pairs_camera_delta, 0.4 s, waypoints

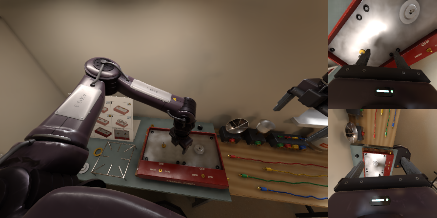R 410 39 352, 0 71 70, 8 70 -71, 110. L 80 202 599, 1 70 71, 62 55 -55, 69. Base. Camera 693, 0 -71 -71

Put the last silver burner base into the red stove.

R: position x=+0 y=+0 z=+0 | L: position x=-149 y=+15 z=-14 rotation rx=-0.2 ry=-0.2 rz=+0.3 | base forward=+0 left=+0 turn_left=+0.0
